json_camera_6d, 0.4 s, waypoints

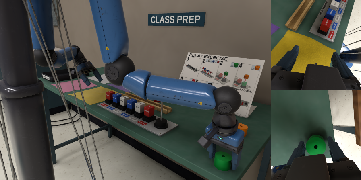R 281 220 644, 18 86 47, 69 23 -69, 64. L -243 -51 1199, 57 82 -9, -51 27 -82, 94. Base. Camera 436, 1 -95 -31
{"right": {"position": [0.281, 0.220, 0.644], "rotation": [0.700, -0.452, 0.553, 0.691, 0.232, -0.685], "gripper": 0.064}, "left": {"position": [-0.243, -0.051, 1.199], "rotation": [0.640, -0.513, -0.572, -0.513, 0.268, -0.815], "gripper": 0.094}, "base": [0.000, 0.000, 0.000]}

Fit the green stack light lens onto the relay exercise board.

{"right": {"position": [0.281, 0.220, 0.644], "rotation": [0.700, -0.452, 0.553, 0.691, 0.231, -0.685], "gripper": 0.058}, "left": {"position": [-0.244, -0.051, 1.199], "rotation": [0.640, -0.513, -0.571, -0.513, 0.268, -0.815], "gripper": 0.094}, "base": [0.000, 0.000, 0.000]}
